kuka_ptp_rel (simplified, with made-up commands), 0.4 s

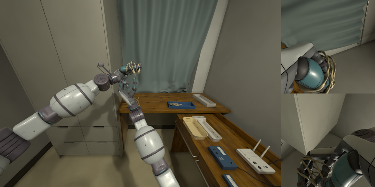R joints 51 -4 -25 91 -3 30 -114, 778 70 622, 26 -27 93, 23 95 22, 19, tips 21 30 153, 22 86 155, 8 54 93. L joints 87 41 -56 94 132 -14 47, 816 12 696, -10 -95 29, -99 10 0, 0, tips 22 -46 154, 29 -65 155, 6 -57 153. Torso joints 520. Base. Head 0 23. Camera 178 0 770, 92 0 -39, 0 -100 0

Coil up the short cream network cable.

R: PTP_REL {A1 2.17, A2 2.72, A3 -1.40, A4 -0.55, A5 4.24, A6 -0.60, A7 -1.80}
R: GRIP(20.2)
R: SET_middle({middle_x 0.1, middle_y 1.0, middle_z -0.2})
L: PTP_REL {A1 -0.09, A2 -0.03, A3 0.01, A4 -0.04, A5 0.00, A6 -0.02, A7 -0.05}
